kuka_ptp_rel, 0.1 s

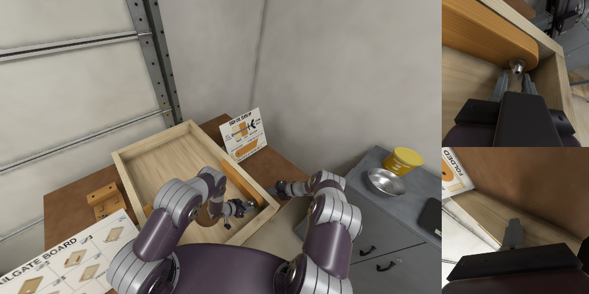R joints 25 77 26 53 -117 -58 -39, 509 -212 61, 20 74 -64, -52 -47 -71, 0. L joints -26 66 48 70 -35 -61 24, 415 -108 52, 39 -75 -53, -68 -63 38, 32. Torso joints 810. Base. Camera 24 5 926, 68 7 -73, 9 -100 0

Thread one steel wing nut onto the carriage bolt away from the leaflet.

L: PTP_REL {A1 0.02, A2 -0.15, A3 0.11, A4 0.16, A5 0.02, A6 -0.09, A7 -0.08}
